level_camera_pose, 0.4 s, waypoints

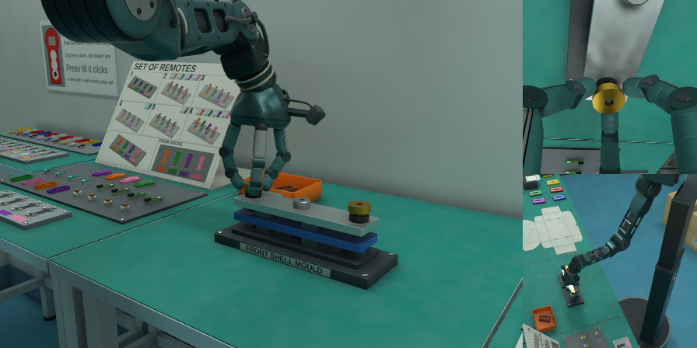R -14 216 771, -11 99 -7, -81 -13 -57, 30, tips 0 -24 152, 20 12 152, -20 11 152. Base. Camera 313, 0 25 97, 100 0 0
R497554443489599493419487443030t500500500i500500500m500500500 B500500500

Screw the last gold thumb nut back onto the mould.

R496554443486599502401486510009t500521490i476486486m525486485
